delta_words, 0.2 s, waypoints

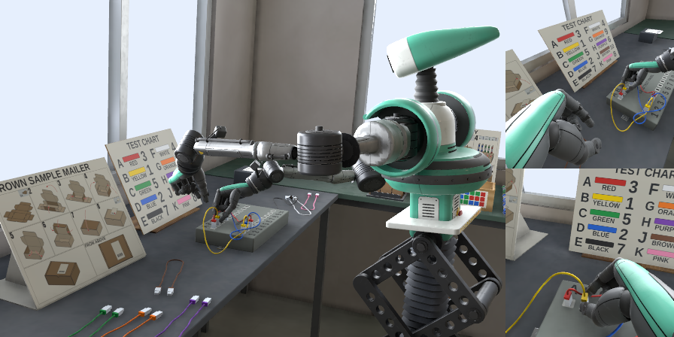R -71 565 1884, -32 84 -43, -88 -10 46, 0, tips 15 37 124, 16 58 126, 7 45 63, -10 43 56, -21 42 51. L -111 432 1628, 39 86 32, 61 2 -79, 9, tips 15 -29 124, 15 -64 125, 7 -44 74, -10 -41 66, -21 -39 59. Base. Camera 635, 1 21 98, 100 -6 0

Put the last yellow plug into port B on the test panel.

R down 19 away 1 tipright 1t504532484i506467483m500500500r500500500l500500501 L left 3 down 2 away 1 tipaway 0 close 1t500499500i500500500m500500499r499500500l500500500 B500500500
